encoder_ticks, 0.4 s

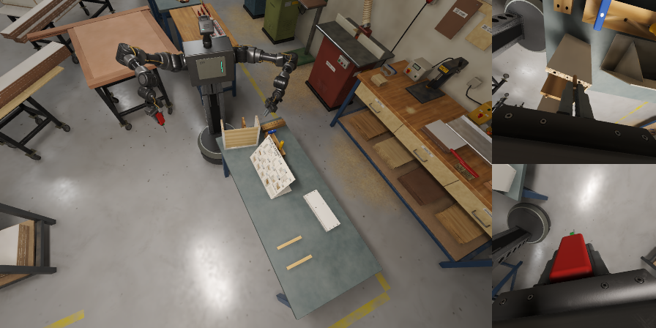R joints 143 41 -141 95 -77 36 -96, 505 -425 506, 0 0 -100, 72 -69 0, 42. L joints 103 58 -103 104 -71 21 55, 500 338 343, 0 -36 -93, 99 10 -4, 6. Torso joints 872. Base. Camera 1526 -146 1575, -45 16 -88, 26 96 4
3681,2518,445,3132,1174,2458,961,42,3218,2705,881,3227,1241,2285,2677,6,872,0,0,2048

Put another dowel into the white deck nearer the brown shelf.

3683,2516,447,3135,1172,2459,963,32,3179,2636,891,3260,1303,2188,2828,0,872,0,0,2048
